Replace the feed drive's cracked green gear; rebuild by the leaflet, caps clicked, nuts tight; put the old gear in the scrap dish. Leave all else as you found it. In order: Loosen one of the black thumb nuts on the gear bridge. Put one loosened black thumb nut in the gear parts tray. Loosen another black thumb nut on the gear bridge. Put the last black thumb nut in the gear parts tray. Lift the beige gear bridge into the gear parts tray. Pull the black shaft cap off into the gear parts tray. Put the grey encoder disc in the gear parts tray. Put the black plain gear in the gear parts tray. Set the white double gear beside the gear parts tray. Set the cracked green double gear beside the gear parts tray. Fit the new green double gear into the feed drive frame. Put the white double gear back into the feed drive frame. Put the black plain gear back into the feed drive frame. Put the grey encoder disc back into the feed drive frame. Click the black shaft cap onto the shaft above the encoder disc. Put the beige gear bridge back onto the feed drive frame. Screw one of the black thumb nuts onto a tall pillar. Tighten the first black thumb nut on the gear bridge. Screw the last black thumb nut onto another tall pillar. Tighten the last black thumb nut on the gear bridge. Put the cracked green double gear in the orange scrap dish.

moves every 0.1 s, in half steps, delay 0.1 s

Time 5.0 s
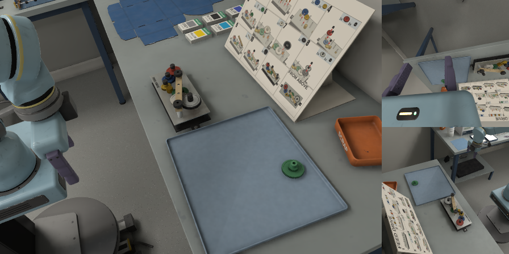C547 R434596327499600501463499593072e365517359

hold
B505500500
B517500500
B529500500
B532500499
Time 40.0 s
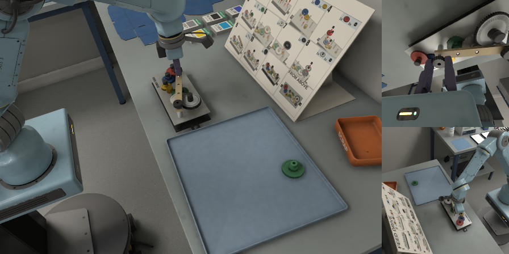C547 R476626414500600500514500401023e423536366

R501480498
R503470493500514500500
R508466482500532500500
R514476463500558500500
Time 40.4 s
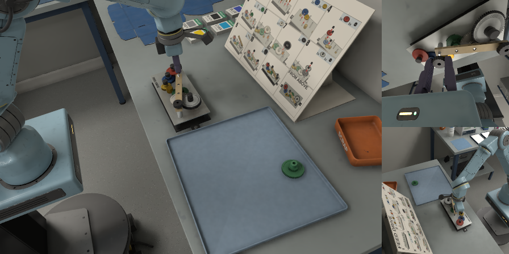C547 R477621413500600500506500400023e420534365

R522492444500586500500
R530500426500606500500
R536500413502612501500
R537500405502612501500
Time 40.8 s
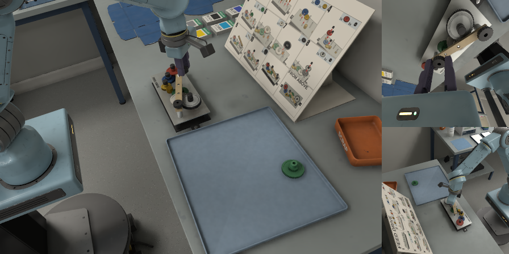C547 R482619399500600500443500418023e418533364

R538500403500612500500
R538500403500614500500
R537500405500612500500
R538502403499616502500
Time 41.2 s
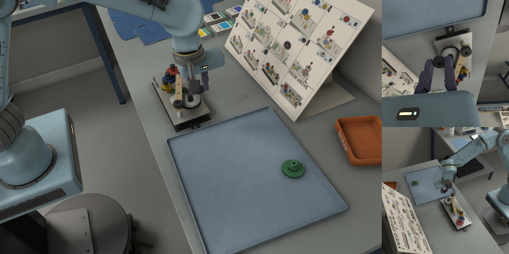C547 R490619379500600500401500489023e419534361

R538502407499614502500
R538510407500612500500
R537522405500612500500
R535540408500614500500
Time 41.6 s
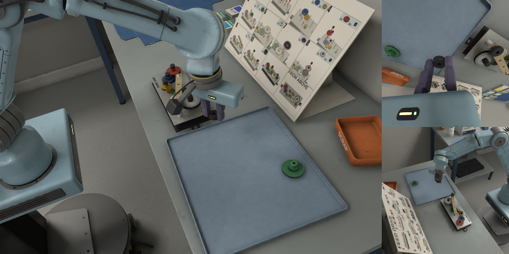C547 R498620358500600500427500568023e425539359

R533556418500612500500
R525568437500594500500
R517574455500574500500
R510568476500546500500
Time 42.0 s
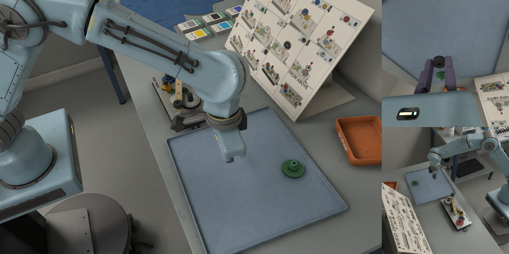C547 R505633342499600500493500600023e434547357

R505558489500520500500
R502542496
R500524500
R499510502
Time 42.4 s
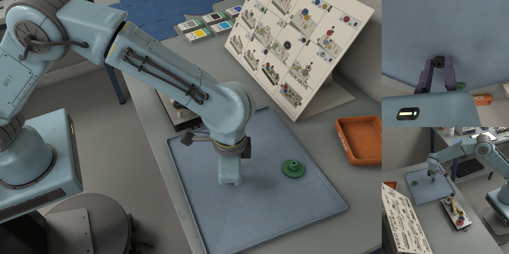C547 R506644340500600500508500600023e438552356

R500504500
R500504500500500500500
hold
R500504500500500500510
R498502504500500500506
R499500506500500500509
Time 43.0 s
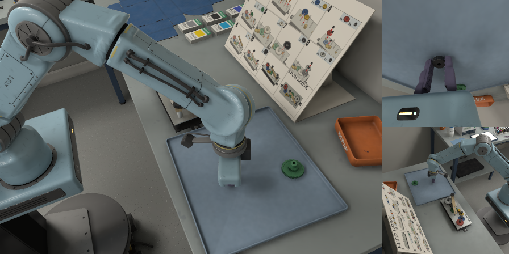C547 R506645340500600500509500600028e438552356

R499496506
R501498503
R500490500
R500478500
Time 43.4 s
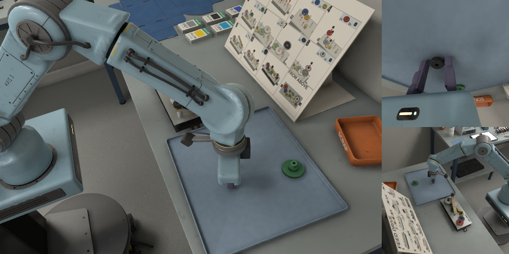C547 R506644341500600500509500600033e438551357

R499458502500504500500
R498440506500514500500
R493428512500540500500
R487426516500566500500e470466524
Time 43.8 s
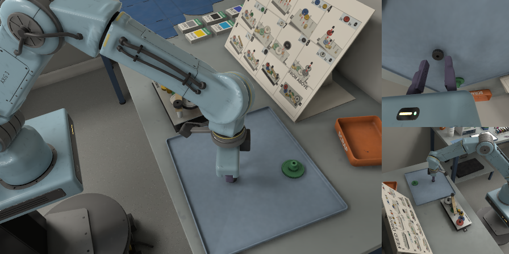C547 R505634342500600500517500599033e434546359

R480434526502588501500
R475450533502598501500
R471468542500604500500
R465486546500602500500
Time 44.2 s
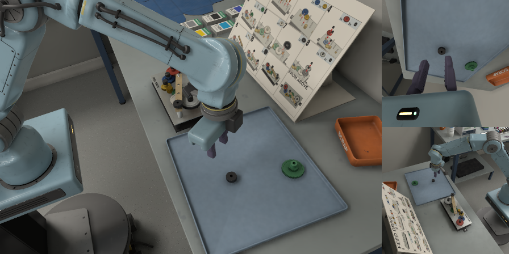C547 R501622346500600500568500574033e429541365

R463496549502602501500
R463498551502602501500
R462500553500602500500
R459500554500602500500
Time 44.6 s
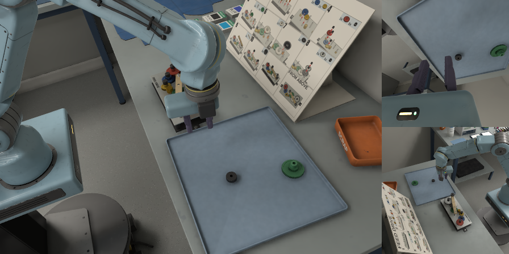C547 R493620358500600500600500497033e421535380

R460500552500602500500
R461500551502602501500
R463500551502602501500
R464500548500604500500
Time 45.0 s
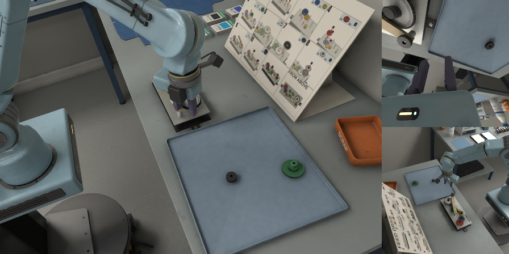C547 R484620369500600500570500429033e414532391

R466500542500606500500
R472502534500604500500
R479504528500598500500
R485510520500574500500
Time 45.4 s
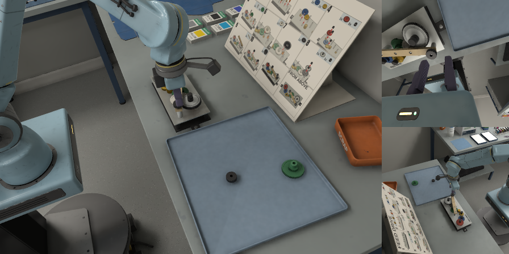C547 R477620378500600500500500400033e409533403

R490512513500548500500
R496508505500522500500
R499504502
hold
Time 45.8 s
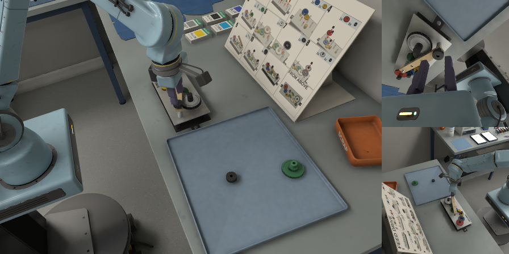C547 R476622380500600500470500405033e408535407

R500500500500500500500
hold
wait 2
R499506502
R497514503
